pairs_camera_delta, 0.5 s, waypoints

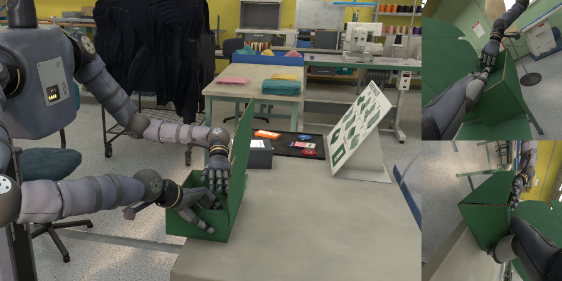R 2 217 1036, 67 73 10, 22 -32 92, 8, tips 13 34 124, 20 57 124, 4 57 125, -13 57 122, -27 57 109. L 2 170 1243, -11 99 -13, -10 12 99, 27, tips 51 -105 74, 26 -141 100, 4 -153 102, -18 -145 98, -40 -122 86. Base. Camera 591, 2 -94 -34

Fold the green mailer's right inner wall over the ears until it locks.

R: position x=+3 y=+11 z=+5 rotation rx=+0.2 ry=+0.0 rz=+0.1 grip=-8 thumb thumb_x=-3 thumb_y=+11 thumb_z=-4 index index_x=+0 index_y=-3 index_z=-1 middle middle_x=+0 middle_y=-4 middle_z=-2 ring ring_x=+1 ring_y=-4 ring_z=-2 little little_x=+2 little_y=-2 little_z=-1 | L: position x=-3 y=+17 z=+6 rotation rx=-1.5 ry=-0.2 rz=+0.9 thumb thumb_x=+1 thumb_y=+0 thumb_z=+1 index index_x=+1 index_y=-2 index_z=-3 middle middle_x=+0 middle_y=+0 middle_z=+1 ring ring_x=+0 ring_y=+0 ring_z=+0 little little_x=+0 little_y=-1 little_z=+0 | base forward=+0 left=+0 turn_left=+0.0
